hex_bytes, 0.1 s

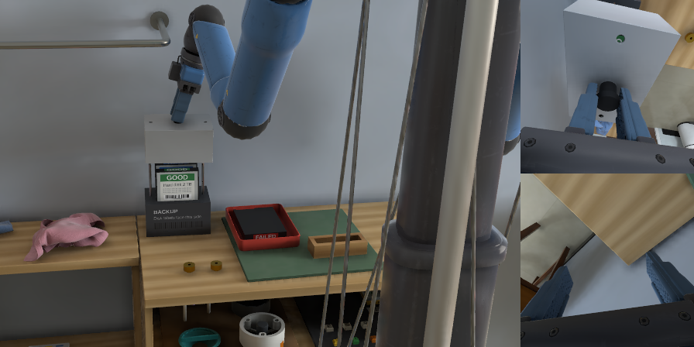R 461 609 1730, 0 99 10, -93 -4 37, 94. L -176 517 1659, -30 95 1, 15 6 -99, 27. Base. Camera 813, 1 37 93, 100 -3 0

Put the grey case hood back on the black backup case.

8008008008008008000007F27C38107C5812803E40800800800
